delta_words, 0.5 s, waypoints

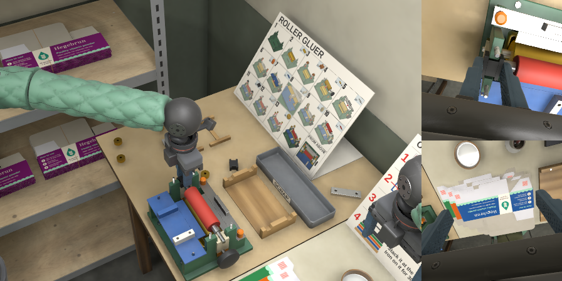R 335 800 476, 0 100 0, 49 0 -87, 110. L -54 985 805, 0 100 0, 49 0 -87, 24. Base. Camera 1103, 1 73 69, 100 -1 0

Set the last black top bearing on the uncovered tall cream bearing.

R right 0 L right 1 up 7 away 1 ccw 1 open 10 B500500500
